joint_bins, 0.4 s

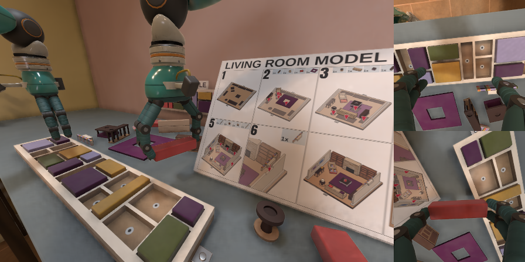R joints 124 36 -106 92 111 -64 -46, 474 -4 106, 1 0 -100, -48 88 -1, 95, tips 0 -59 145, 12 53 147, -12 53 147. L joints 105 57 -96 58 -71 77 61, 626 321 105, 1 -1 -100, 75 66 0, 114, tips 0 66 146, 12 -65 147, -12 -65 147. Torso joints 446. Base. Camera 197 -13 228, 93 -14 -33, -15 -99 0

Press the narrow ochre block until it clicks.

128 128 128 128 128 128 128 162 128 128 128 128 128 128 128 128 128 128 128 128 128 128 128 128 230 128 128 128 128 128 128 128 128 128 128 163 182 128
